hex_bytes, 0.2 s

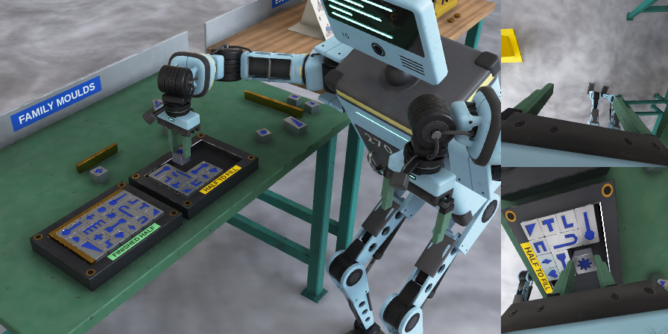R -188 901 1368, 0 100 1, -79 -1 62, 35. L 296 721 865, 0 100 0, -60 0 80, 110. Base. Camera 997, 0 57 82, 100 0 0

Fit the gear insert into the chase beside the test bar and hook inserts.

804804802817808806FFF800800800800800800000800800800
